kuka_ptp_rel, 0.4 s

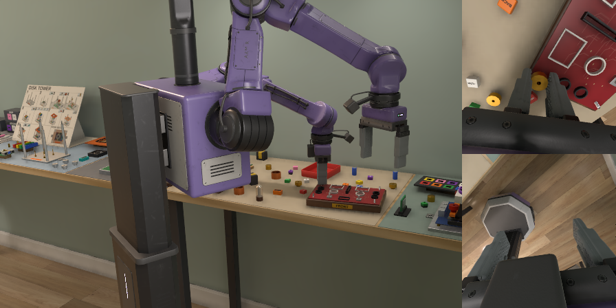R joints 170 -19 -33 126 44 -68 -27, 363 -370 244, 0 0 -100, 0 -100 0, 94. L joints 99 16 65 84 -55 -82 -128, 516 28 49, 0 0 -100, -59 -81 0, 24. Torso joints 723. Base. Camera -508 -1185 600, 48 83 -28, 86 -51 -5

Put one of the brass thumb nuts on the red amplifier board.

R: PTP_REL {A1 0.02, A2 0.02, A3 -0.06, A4 -0.12, A5 -0.01, A6 -0.18, A7 0.08}
L: PTP_REL {A1 5.77, A2 -3.10, A3 -7.57, A4 -0.06, A5 5.54, A6 6.64, A7 40.01}
L: GRIP(34.6)
SET_torso({t1 -0.9})
